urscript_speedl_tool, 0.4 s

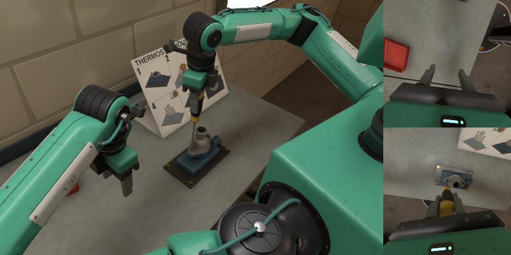R 42 469 610, 0 100 1, 35 -1 94, 31. L -135 516 378, -1 100 1, 76 1 -65, 60. Base. Camera 738, 4 67 74, 100 -6 0

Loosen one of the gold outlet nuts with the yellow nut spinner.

speedl(in_tool([0.001, -0.001, 0.000, -0.02, 0.00, -1.32]), a=5) # right
rq_move(206) # right
speedl(in_tool([0.000, 0.000, 0.000, 0.00, 0.00, 0.00]), a=5) # left
rq_move(116) # left
set_base([0.000, 0.000, 0.000])
